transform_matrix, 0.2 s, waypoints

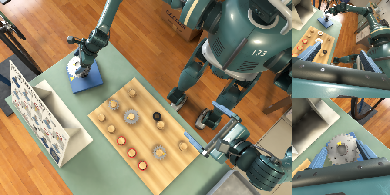R 461 -557 149, 45 -42 -79, -69 -73 0, 85. L 443 33 449, -26 -81 -53, -95 11 30, 110. Base. Camera 665 -16 1084, -27 -18 -95, -61 80 2
right matrix: 0.571 -0.686 0.451 0.461 -0.540 -0.728 -0.423 -0.557 0.619 -0.002 -0.786 0.149; gripper: 0.085
left matrix: 0.182 -0.949 -0.259 0.443 -0.577 0.110 -0.809 0.033 0.796 0.297 -0.528 0.449; gripper: 0.110
base: 0.000 0.000 0.000

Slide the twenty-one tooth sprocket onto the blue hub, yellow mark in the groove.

right matrix: 0.571 -0.686 0.450 0.463 -0.541 -0.727 -0.423 -0.557 0.617 -0.002 -0.787 0.148; gripper: 0.074
left matrix: 0.182 -0.949 -0.259 0.443 -0.578 0.110 -0.809 0.033 0.796 0.297 -0.528 0.449
